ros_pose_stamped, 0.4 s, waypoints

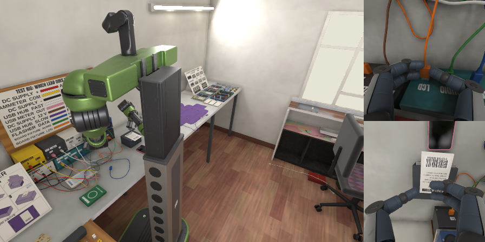R 317 -385 929, 0 0 -100, 11 99 0, 19, tips 0 -19 130, 12 18 130, -12 18 130. L 533 -164 843, 0 -18 -98, 36 92 -16, 10, tips 0 16 127, 12 -8 129, -12 -14 131. Base. Camera -447 716 1757, 28 -82 -50, -94 -33 2
right_pose: {position: {x: 0.3168, y: -0.3852, z: 0.9288}, orientation: {x: -0.055, y: -0.998, z: -0.001, w: 0.000}}
right_gripper: {position: 0.0193}
right_thumb: {thumb_x: 0.0000, thumb_y: -0.0186, thumb_z: 0.1295}
right_index: {index_x: 0.0115, index_y: 0.0175, index_z: 0.1302}
right_middle: {middle_x: -0.0115, middle_y: 0.0179, middle_z: 0.1302}
left_pose: {position: {x: 0.5327, y: -0.1641, z: 0.8427}, orientation: {x: 0.183, y: 0.979, z: -0.087, w: 0.017}}
left_gripper: {position: 0.0103}
left_thumb: {thumb_x: 0.0000, thumb_y: 0.0163, thumb_z: 0.1269}
left_index: {index_x: 0.0115, index_y: -0.0084, index_z: 0.1290}
left_middle: {middle_x: -0.0115, middle_y: -0.0137, middle_z: 0.1310}
base: {forward: 0.0000, left: 0.0000, turn_left: 0.000}

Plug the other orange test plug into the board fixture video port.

right_pose: {position: {x: 0.3171, y: -0.3858, z: 0.9284}, orientation: {x: -0.055, y: -0.998, z: -0.001, w: 0.001}}
right_gripper: {position: 0.0196}
right_thumb: {thumb_x: 0.0000, thumb_y: -0.0186, thumb_z: 0.1296}
right_index: {index_x: 0.0115, index_y: 0.0174, index_z: 0.1303}
right_middle: {middle_x: -0.0115, middle_y: 0.0178, middle_z: 0.1303}
left_pose: {position: {x: 0.5433, y: -0.1662, z: 0.8453}, orientation: {x: 0.185, y: 0.981, z: -0.061, w: 0.024}}
left_gripper: {position: 0.0000}
left_thumb: {thumb_x: 0.0000, thumb_y: 0.0085, thumb_z: 0.1230}
left_index: {index_x: 0.0115, index_y: -0.0017, index_z: 0.1257}
left_middle: {middle_x: -0.0115, middle_y: -0.0041, middle_z: 0.1256}
base: {forward: 0.0001, left: 0.0000, turn_left: 0.000}
